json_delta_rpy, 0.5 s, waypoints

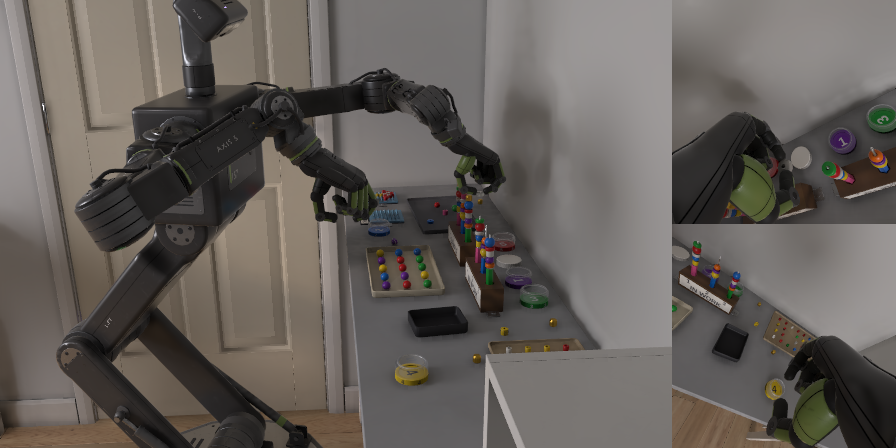R 390 -287 238, 0 1 -100, 99 16 0, 13, tips 17 27 106, 18 67 107, 7 44 74, -10 40 66, -21 39 60. L 591 82 181, 0 1 -100, -91 -40 0, 5, tips 18 -32 106, 18 -60 108, 7 -43 71, -10 -40 64, -22 -40 58. Base. Camera 673 -1431 660, -24 91 -34, 97 24 -4

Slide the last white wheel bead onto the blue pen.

{"right": {"position": {"x": 0.2, "y": -0.1, "z": -0.2}, "grip": 0.14, "thumb": {"thumb_x": -0.1, "thumb_y": -0.6, "thumb_z": 0.0}, "index": {"index_x": 0.0, "index_y": 0.0, "index_z": -0.1}, "middle": {"middle_x": 0.0, "middle_y": 0.1, "middle_z": -0.5}, "ring": {"ring_x": -0.1, "ring_y": 0.7, "ring_z": -0.5}, "little": {"little_x": 0.2, "little_y": 0.0, "little_z": 0.1}}, "left": {"position": {"x": 18.9, "y": -88.7, "z": -10.2}, "rotation": {"roll": 0.1, "pitch": -0.1, "yaw": -13.0}, "grip": 0.04, "thumb": {"thumb_x": -0.1, "thumb_y": -0.6, "thumb_z": -0.5}, "index": {"index_x": 0.2, "index_y": 1.5, "index_z": -0.6}, "middle": {"middle_x": -0.1, "middle_y": 0.0, "middle_z": 0.6}, "ring": {"ring_x": -0.2, "ring_y": -0.3, "ring_z": 0.4}, "little": {"little_x": 0.2, "little_y": 0.0, "little_z": -0.1}}, "base": {"forward": -0.1, "left": -0.2, "turn_left": 0.0}}
